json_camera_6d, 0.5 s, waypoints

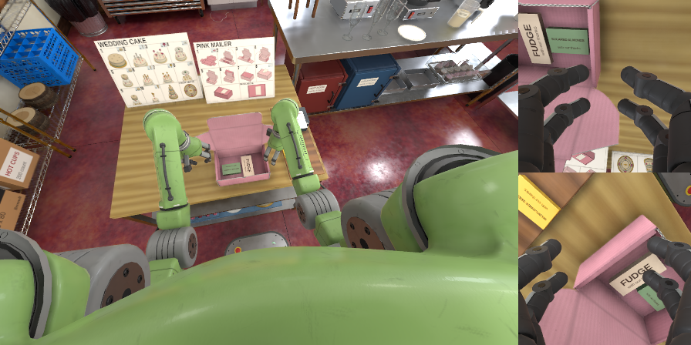R 73 -87 793, -4 40 91, -50 78 -37, 79, tips 18 -48 147, 18 48 147, -18 48 147, -18 -47 147. L -232 -59 700, 6 23 97, -98 17 2, 29, tips 18 22 147, 18 -22 147, -18 -22 147, -18 22 147. Base. Camera 1600, 2 -41 -91
{"right": {"position": [0.073, -0.087, 0.793], "rotation": [0.863, 0.474, -0.173, -0.503, 0.783, -0.365], "gripper": 0.079, "thumb": [0.018, -0.048, 0.147], "index": [0.018, 0.048, 0.147], "middle": [-0.018, 0.048, 0.147], "ring": [-0.018, -0.047, 0.147]}, "left": {"position": [-0.232, -0.059, 0.700], "rotation": [0.164, 0.958, -0.234, -0.985, 0.173, 0.018], "gripper": 0.029, "thumb": [0.018, 0.022, 0.147], "index": [0.018, -0.022, 0.147], "middle": [-0.018, -0.022, 0.147], "ring": [-0.018, 0.022, 0.147]}, "base": [0.000, 0.000, 0.000]}

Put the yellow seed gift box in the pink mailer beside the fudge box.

{"right": {"position": [0.155, -0.139, 0.823], "rotation": [0.358, 0.859, -0.367, -0.933, 0.317, -0.169], "gripper": 0.080, "thumb": [0.018, -0.047, 0.147], "index": [0.018, 0.048, 0.147], "middle": [-0.018, 0.048, 0.147], "ring": [-0.018, -0.048, 0.147]}, "left": {"position": [-0.233, -0.060, 0.700], "rotation": [0.164, 0.958, -0.233, -0.985, 0.173, 0.017], "gripper": 0.028, "thumb": [0.018, 0.023, 0.147], "index": [0.018, -0.023, 0.147], "middle": [-0.018, -0.023, 0.147], "ring": [-0.018, 0.022, 0.147]}, "base": [0.000, -0.001, 0.000]}
